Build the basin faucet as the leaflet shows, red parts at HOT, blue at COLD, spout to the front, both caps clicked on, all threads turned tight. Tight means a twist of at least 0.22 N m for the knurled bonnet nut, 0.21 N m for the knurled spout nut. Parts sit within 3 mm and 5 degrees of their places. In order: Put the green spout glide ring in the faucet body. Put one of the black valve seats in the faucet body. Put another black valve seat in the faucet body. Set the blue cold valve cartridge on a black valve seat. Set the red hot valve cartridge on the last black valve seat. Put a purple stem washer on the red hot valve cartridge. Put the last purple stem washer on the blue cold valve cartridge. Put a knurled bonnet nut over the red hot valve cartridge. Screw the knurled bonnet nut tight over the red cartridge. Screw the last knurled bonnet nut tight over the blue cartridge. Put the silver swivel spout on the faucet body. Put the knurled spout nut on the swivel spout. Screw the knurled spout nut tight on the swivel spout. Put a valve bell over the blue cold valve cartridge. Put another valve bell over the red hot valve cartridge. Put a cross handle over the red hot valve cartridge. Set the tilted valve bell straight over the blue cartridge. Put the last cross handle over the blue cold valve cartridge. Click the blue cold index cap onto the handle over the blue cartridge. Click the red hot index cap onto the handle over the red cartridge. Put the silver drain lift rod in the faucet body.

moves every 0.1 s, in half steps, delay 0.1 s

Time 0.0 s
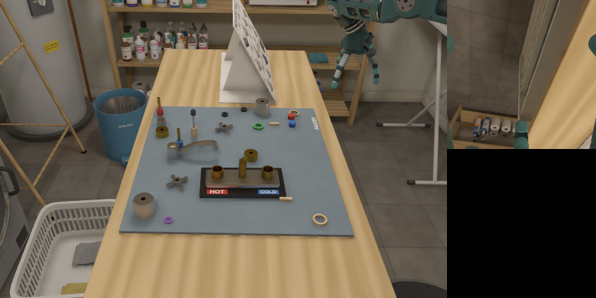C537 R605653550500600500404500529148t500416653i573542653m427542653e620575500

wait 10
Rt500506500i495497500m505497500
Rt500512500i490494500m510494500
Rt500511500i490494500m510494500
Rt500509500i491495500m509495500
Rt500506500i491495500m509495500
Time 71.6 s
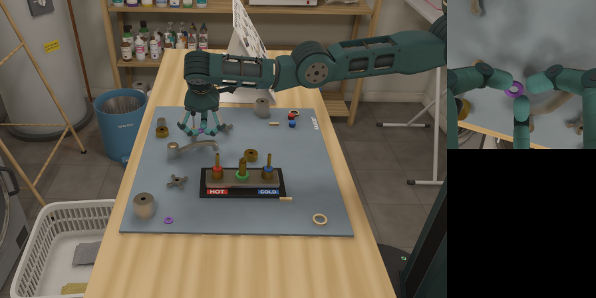C537 R487660476500600500497500400019t500481636i512507634m482510636e553602465

R502472499e500458500
R502486499e497476500
Re499496498
hold
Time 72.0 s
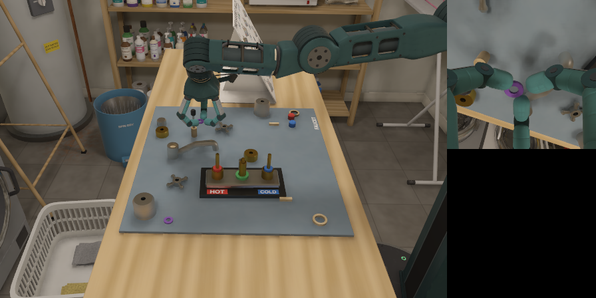C537 R488653476500600500497500400019t500481636i512507634m482510636e553594465

R498498501
hold
hold
R503492495500492500500
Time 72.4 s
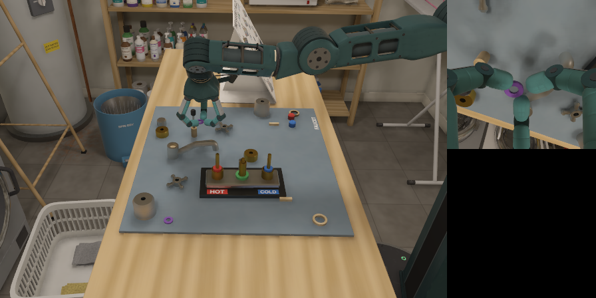C537 R487653476500600500497500400019t500481636i512507634m482510636e553595465

R504486486500482500500
R506486476500474500500
R510486468500468500500
R513488466500466500500
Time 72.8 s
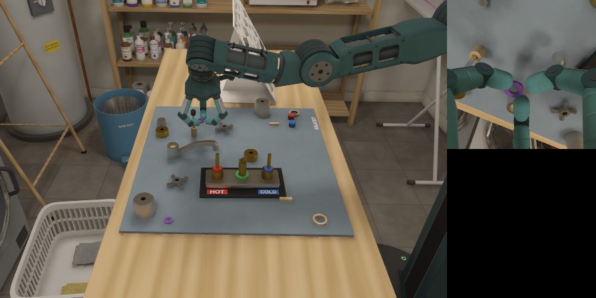C537 R488651473500600500509500400019t500481636i512507634m482510636e555604463

R513490466500464500500
R513490466500464500500
R512492464500464500500
R512492464499466498500
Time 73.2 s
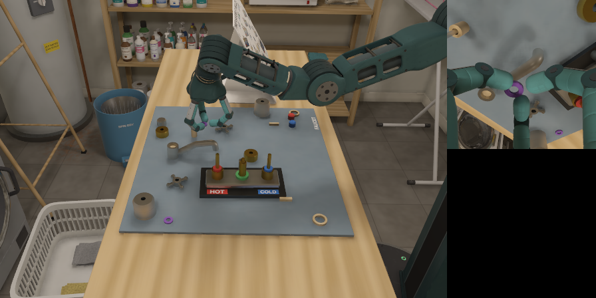C537 R491649466500600501536501407019t500481636i512507634m482510636e559614459

R512494464500466497500
R512492464500464500500
R512492464500464500500
R512492464500466500500t500503498m504497499
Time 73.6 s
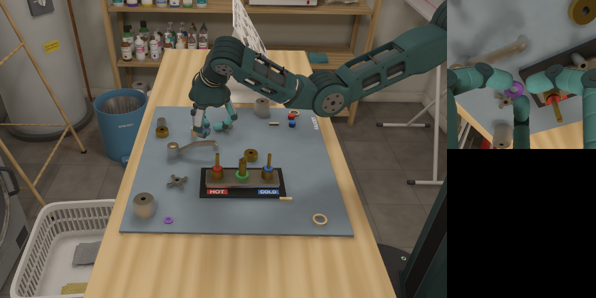C537 R494647457500600501560500420019t500481636i512507634m482510636e562619456

R512494464500466500500
R512494467499464498500
R512492464497464500500
R512492464498466501500
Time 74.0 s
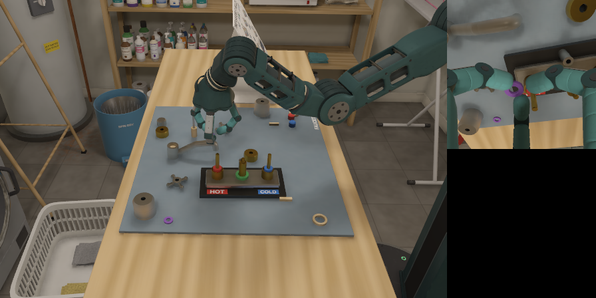C537 R496645450500600501579500439019t500481636i512507634m482510637e564622453

R512494464500466500500
R512496464499466498500
R512500467499466498500
R508508478500474500500
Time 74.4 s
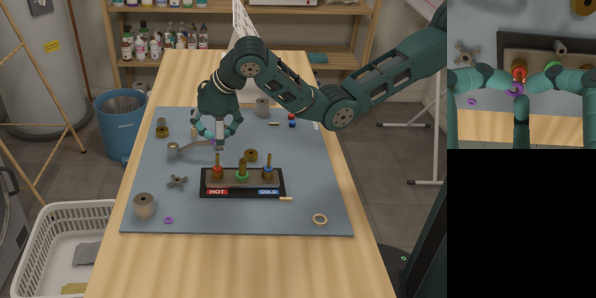C537 R499644442500600500592500462019t500481636i512507634m482510637e566625451

R504516486500484500500m504496497
R502512493
R502504499498498501500
hold
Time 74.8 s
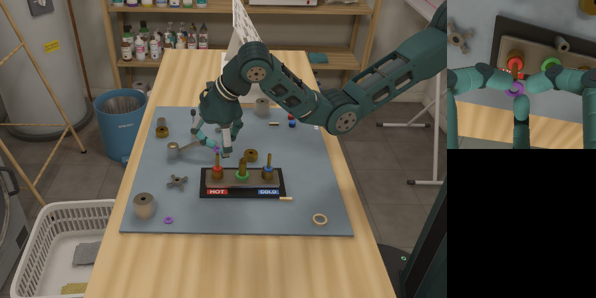C537 R500646438500600500597500475019t500481636i512507634m482510637e568627450

R500500500500500500500
hold
hold
R498504501498500494500
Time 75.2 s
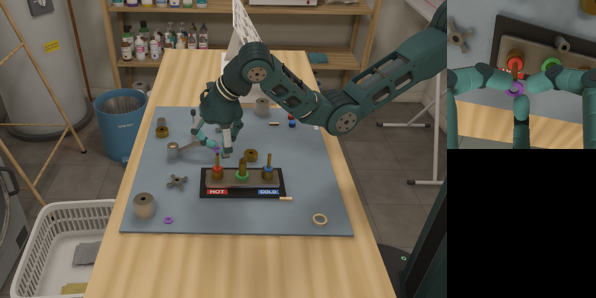C537 R500646438500600500597500475019t500481636i512507634m482510637e568627450

R497506503494500489500
R497508503t500502499m504496497
R498508501m504496496
R502512499m504496497
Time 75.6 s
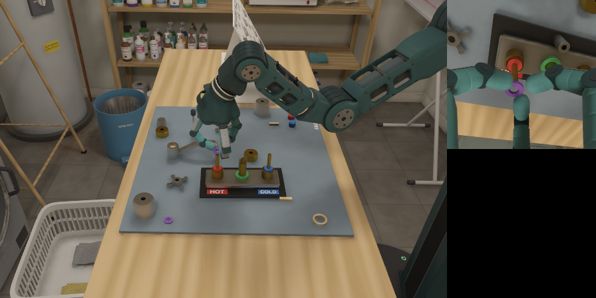C537 R500648438505600497597495475019t500481636i512507634m483510637e567626451

R502518499m504496497
R500526500m503496497
R500536500m503496497
R500538500m503496497
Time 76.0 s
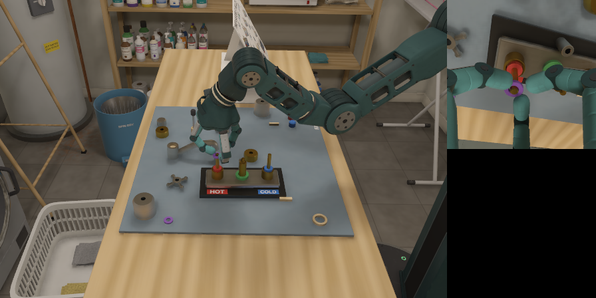C537 R500652438505600498597495475019t500481636i512507634m483510636e568628452

R500536500m503497498
R500526500t500501499m501499499
R501512502t500499500m499500500
Ri501501500m499501500
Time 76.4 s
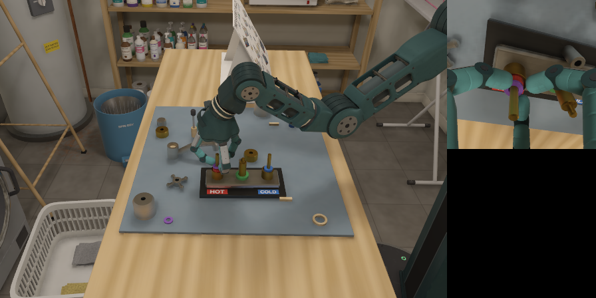C537 R500659438505600497597495475019t500481636i512507634m483510636e570631452

R500502500t500497500i502501500m498501500
Rt500497500i503502500m497502500
Rt500495500i504502500m497502500
Rt500496501i505503501
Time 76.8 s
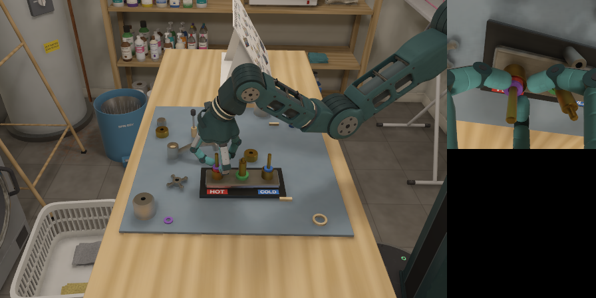C537 R500660438504600497597495475023t500479636i514508634m481511636e570631452

Ri505503502
hold
Rt500501500i503502502
Rt500501500
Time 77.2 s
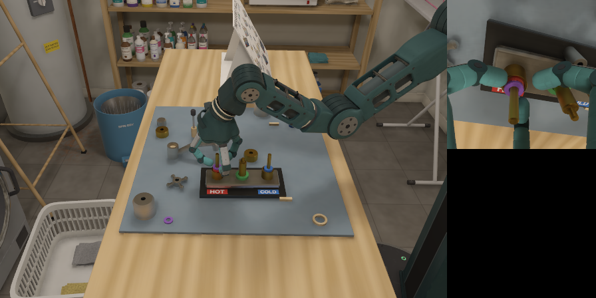C537 R500660438505600497597495475031t500475637i519511635m479512636e570631452

R500500503
hold
R501500502
hold
hold
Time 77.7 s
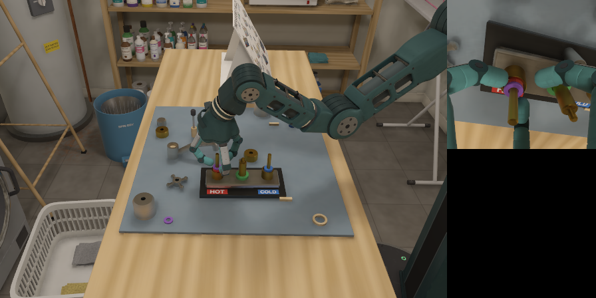C537 R500660438505600497597495475032t500476637i521512636m479512636e570631453

R500474500
R500450500
R500438500
R497436497500498503500
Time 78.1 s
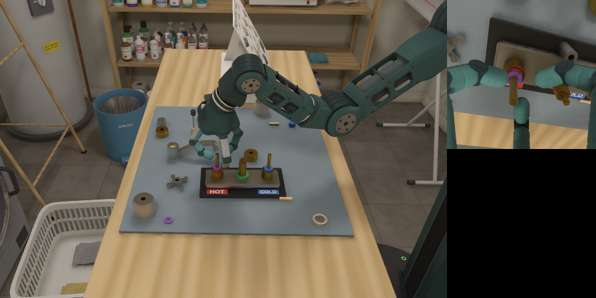C537 R500653438504600497597495475032t500476637i521512636m479512636e569629452

R486436483500490510500
R472446466501482517500t500498500i502501501m499501501
R456482451502476522500
R446522438502474524500i501501500
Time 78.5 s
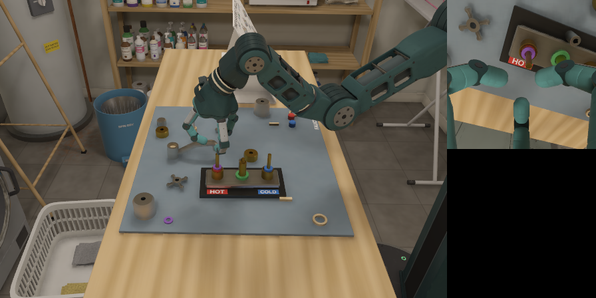C537 R495640433495600498599505485033t500475637i522512637m479512636e566623449

R442546434500474526500
R444556435500474526500m499500500
R442558436499474527500
R442560436499474527500
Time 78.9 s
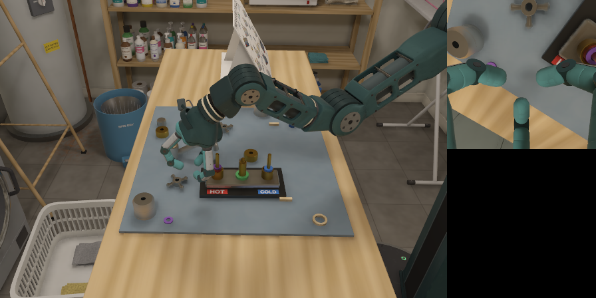C537 R482650419478597497597522504035t500474637i522513636m478513637e568624445

R445560437499474527500
R449558441498476525500
R463554458497482521500
R478546477497488515500
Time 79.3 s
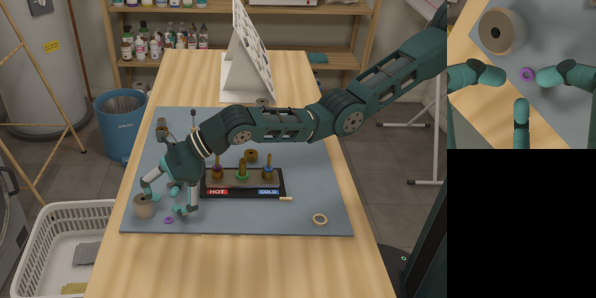C537 R470662406462592491589539522035t500474637i522513636m478513637e568622442

R490528491
hold
hold
hold
R501508502
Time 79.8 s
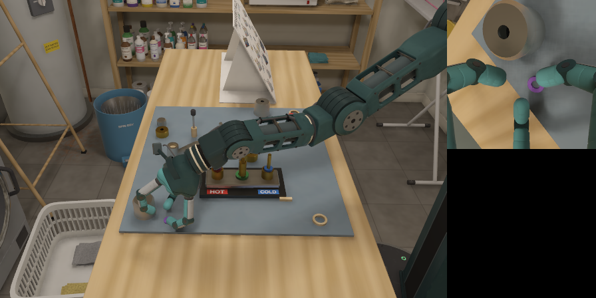C537 R468667404458590488587544524035t500474637i522513636m478513637e568621442

R503516500
R503520500
R502522499t500503500i498499500m503498500
R500514500t500505500i496498500m505497500
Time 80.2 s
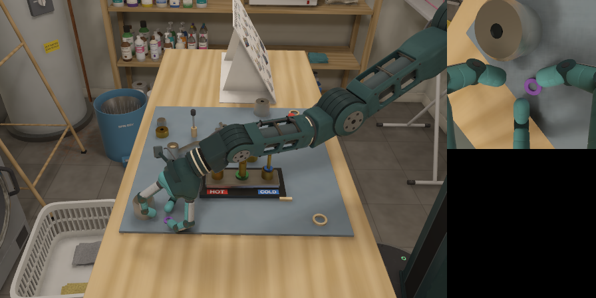C537 R468670404458590488587544524035t500474637i522513636m478513637e568621442

Rt500505500
Rt500504500i496498500m504497500
R498504501t500503500i496498500m504497500
Rt500503500i496498500
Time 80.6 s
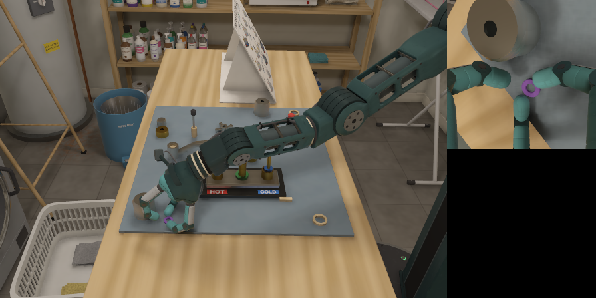C537 R468671404458590488587544524025t500479637i519511636m482510636e568621442

Rt500504500i500500501m500500501
Rt500500499i498499499m502499499
Rt500500498i496498497m504497497
Rt500500498
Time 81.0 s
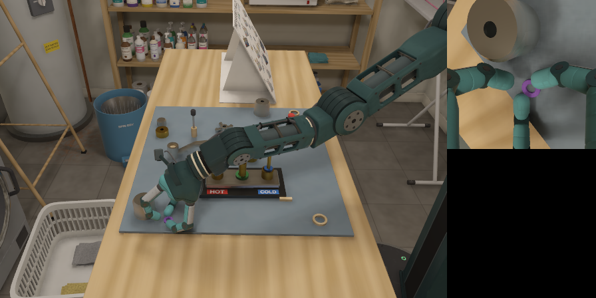C537 R468671404458590488587544524021t500483637i517510637m483510637e568621442

hold
hold
R503476503500504500500
R507450505500508500500
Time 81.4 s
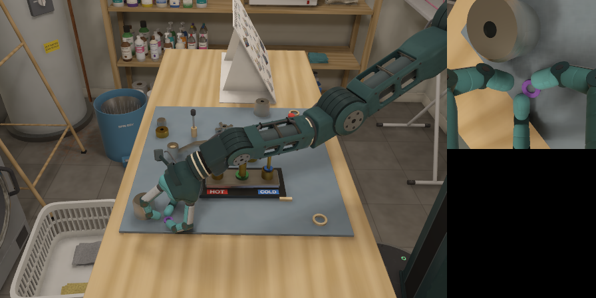C537 R468671404458590488587544524021t500482635i518510636m484509637e568621442

R524434514498514501500
R547432526500518500500
R565440537500520500500
R575452544500522500500
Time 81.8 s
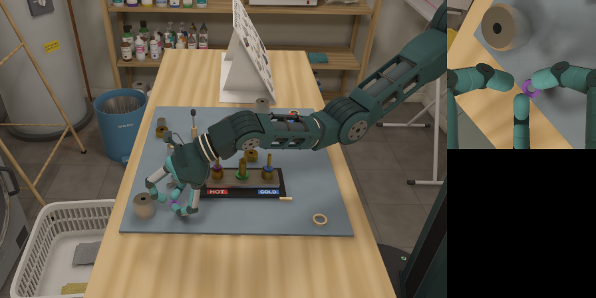C537 R474659407457590492588544516021t500482635i518510636m484509637e573629442

R585466549502524499500
R587474552502524499500
R589476551502524499500
R588476549500526497500
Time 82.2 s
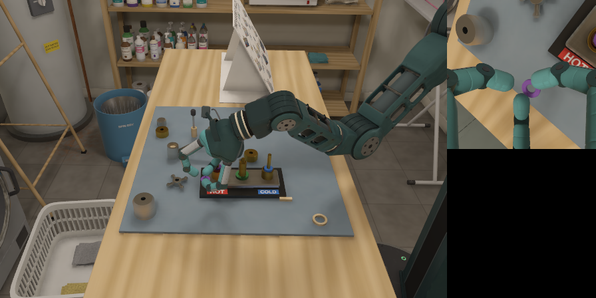C537 R491650418455589499589545500021t500482635i518510636m484509637e583641444

R587478552500526497500
R587478552503524497500
R586478551503524497500
R584482548502524499500
